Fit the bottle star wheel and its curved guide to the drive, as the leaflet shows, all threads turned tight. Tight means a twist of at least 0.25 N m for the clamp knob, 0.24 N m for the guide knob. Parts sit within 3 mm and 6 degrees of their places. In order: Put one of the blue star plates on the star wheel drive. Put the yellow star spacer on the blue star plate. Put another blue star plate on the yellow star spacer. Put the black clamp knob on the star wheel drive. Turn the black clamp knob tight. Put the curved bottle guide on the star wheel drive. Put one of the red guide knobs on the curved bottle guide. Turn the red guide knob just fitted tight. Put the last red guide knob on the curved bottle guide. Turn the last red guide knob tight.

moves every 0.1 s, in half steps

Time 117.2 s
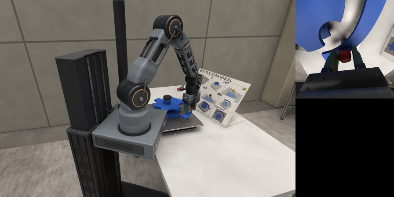C525 R563623469499600499577501564039e520506440

R501498501500386500500
R501500501500386500500
R499500501500386500500
R499500501500386500500
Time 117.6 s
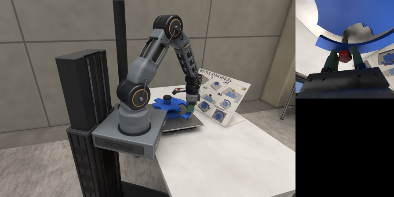C525 R563623470500600499504501600039e520506440

R500498500500384500500
R500498500499386501500
R499498499499386501500
R499500501500386500500
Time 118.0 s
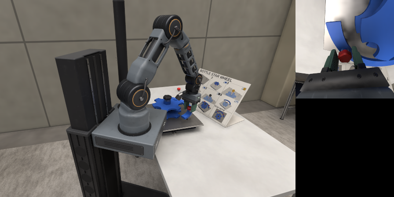C525 R563622470499600499427500569039e520506440

R500500500500386500500
R500500500500386500500
R500500500500386500500
R499500499500384500500
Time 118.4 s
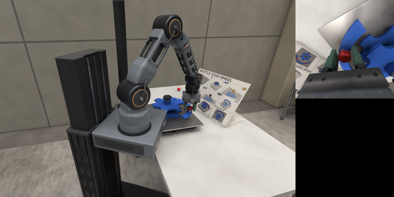C525 R563622470499600499400499491039e520506440

R499498499500386500500
R500498500500386500500
R500498500500386500500
R500500500500386500500
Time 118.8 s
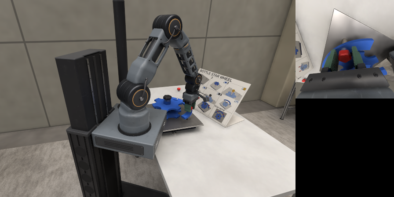C525 R563622470500600499433499426039e520505440

R500500500500388500500
R501500499500400500500
R501498499500418500484
R500498500500452500500
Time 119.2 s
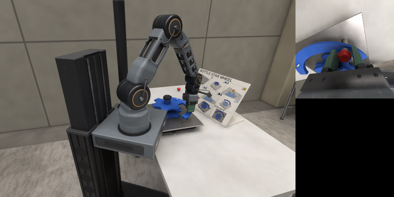C525 R563622470500600499503499400039e520505440

hold
R500500500500498500500
hold
hold
hold
R500500500500500500490
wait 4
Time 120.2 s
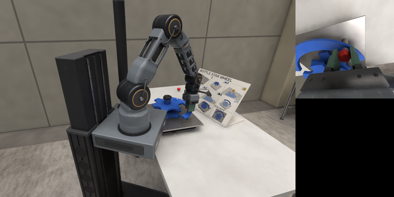C525 R563622470500600499518499402030e520505440

R500500500500536500500
R500500500500572500500
R500502500500596500500
R500502500500606500500
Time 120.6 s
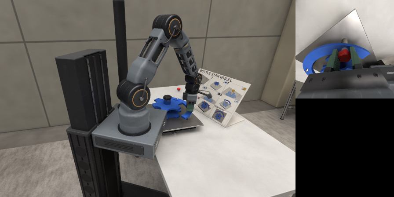C525 R563622470500600499474499404030e520505440

R500502500500612500500
R500502500500612500500
R500502500500614500500
R500502500500614500500
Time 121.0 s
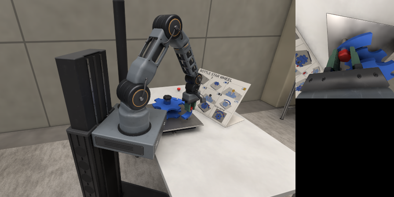C525 R563622470499600499416499445030e520505440

R500502500500612500500
R500502500500612500500
R500502500500614500500
R500502500500614500500
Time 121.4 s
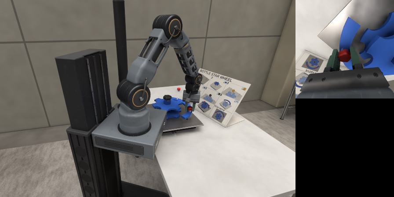C525 R563622470499600499406499535030e520506440

R500502500500614500500
R500502500500614500500
R500502500500614500500
R500502500499612499500
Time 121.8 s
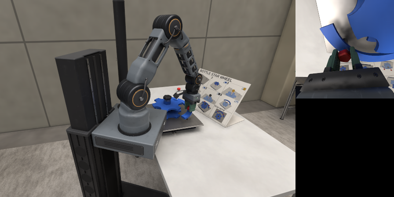C525 R563622470499600500454500589030e520506440

R500502500499612499500
R500502500500614500500
R500502500500614500500
R500502500500614500500
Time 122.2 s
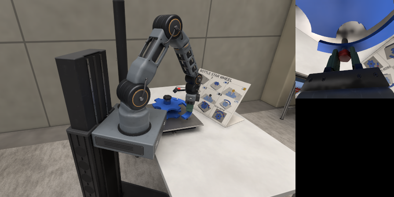C525 R563622470499600500535501593030e520506440

R500502500500612500500
R500502500500612500500
R500502500500614500500
R500502500500614500500
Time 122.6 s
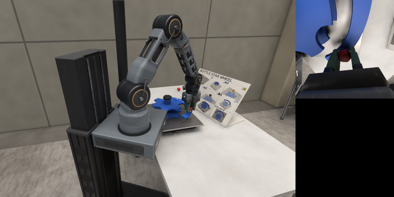C525 R563622470499600500596501527030e520505440

R500502500500614500500
R500502500500610500500
R500502500500602500500
R500502500500586500510
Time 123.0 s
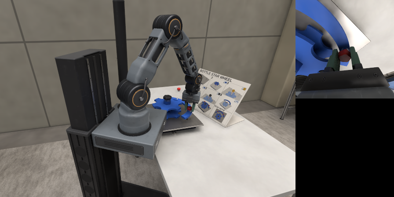C525 R563622470499600500590500457030e520505440

R500502500500554500509
R500502500500522500500
hold
hold
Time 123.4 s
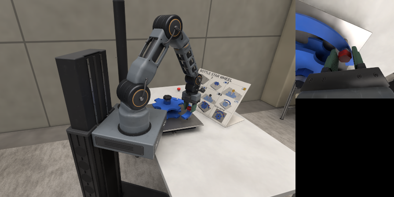C525 R563622470500600500571500430039e520506440

hold
hold
R499498499500468500500
R499498499500432500500
R500500500500406500500
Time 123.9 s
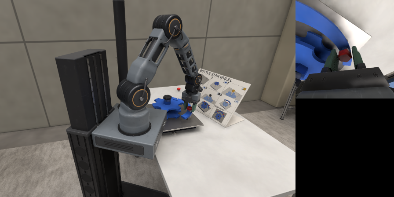C525 R562622470500600500586500449039e520505440

R500500500500392500500
R500500500500386500500
R500500500500386500500
R501500499500386500500
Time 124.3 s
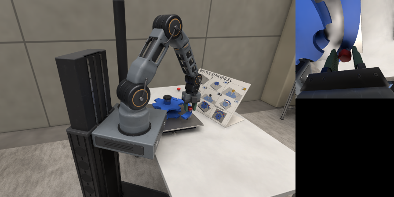C525 R562622470500600500596501527039e520505440

R501500499500384500500
R500500500500386500500
R500500500500386500500
R500500500499384501500
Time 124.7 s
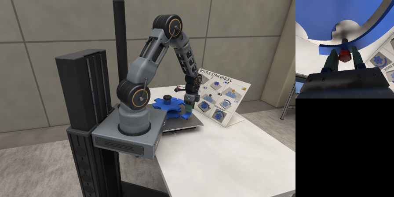C525 R563622470499600500543500590039e520506440

R500500500500384500500
R500500500500386500500
R500500500500386500500
R500500500500384500500
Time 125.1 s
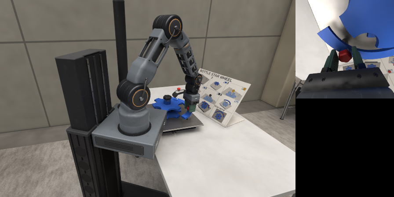C525 R563622470499600499471500596039e520506440

R500500500500384500500
R500500500500386500500
R500500500500386500500
R500500500500386500500
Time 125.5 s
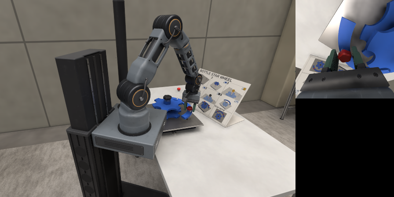C525 R563622470499600499405499531039e520506440

R499500499500384500500
R500500500500384500500
R500500500500386500500
R500500500500386500500
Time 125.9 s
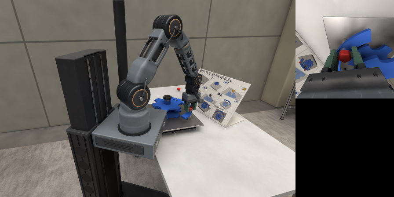C525 R563622470499600499414499449039e520506440

R500500500500384500500
R500500500500384500500
R500500500500388500500
R499500499500400500500
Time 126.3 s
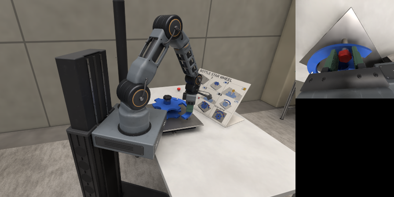C525 R563622470499600499472499404039e520506440

R499500499500418500484
R500498500500452500500
hold
R501500499500498500500
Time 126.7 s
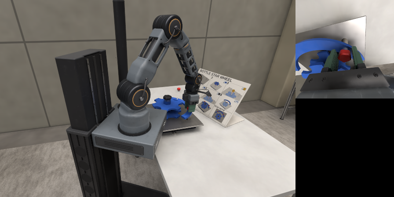C525 R563622470499600499520499402036e520506440

hold
hold
hold
hold
R500500500500534500490
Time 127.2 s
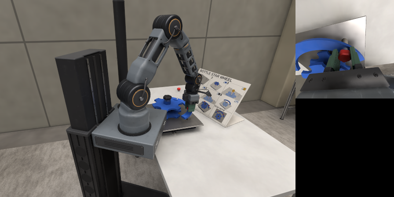C525 R563622470499600499520499402030e520506440

R500500500500572500500
R500500500500596500500
R501500499500608500500
R501502499500614500500
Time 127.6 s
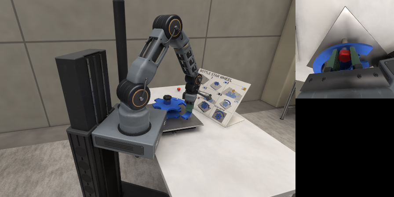C525 R563622470499600499448499415030e520506440

R501502499500614500500
R501502499500614500500
R501502499499612499500
R500502497499612499500
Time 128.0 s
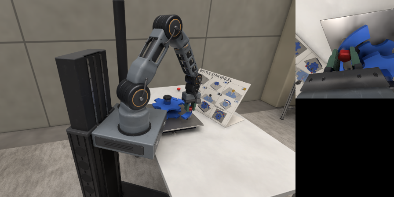C525 R563622470499600499402499481030e520506440

R500502497500614500500
R500502497500616500500
R500502497500614500500
R499502499500614500500
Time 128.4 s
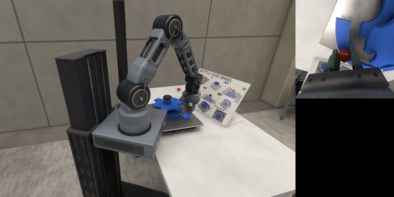C525 R563622470499600500421499561030e520506440

R499502499499614499500
R499502499499614499500
R499502499500614500500
R499502499500614500500
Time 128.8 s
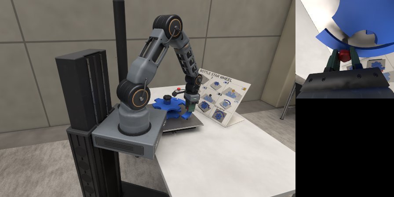C525 R563622470499600500493500600030e520506440

R499502499500614500500
R499502499500612500500
R499502499500612500500
R499502499500614500500
